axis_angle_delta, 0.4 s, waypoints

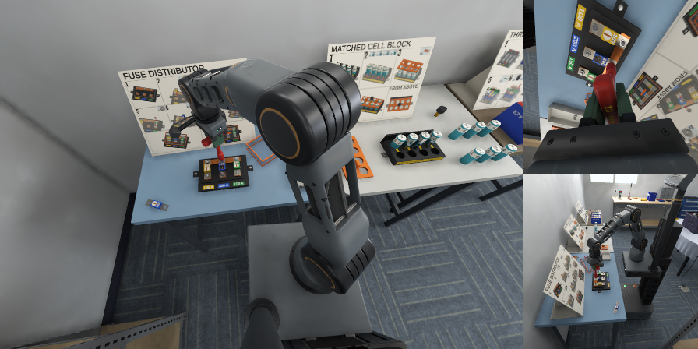R 433 283 153, 0 -1 -100, 77 64 -1, 20. Base. Head -4 60. Camera 7 162 649, 50 -3 -87, -7 -100 0

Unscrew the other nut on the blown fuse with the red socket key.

position: -1.5 -0.1 0.4; rotation: 0.00 0.00 -1.00 54.2; gripper: 0.1
base: 0.0 0.0 0.0
head: 0.1 -0.1
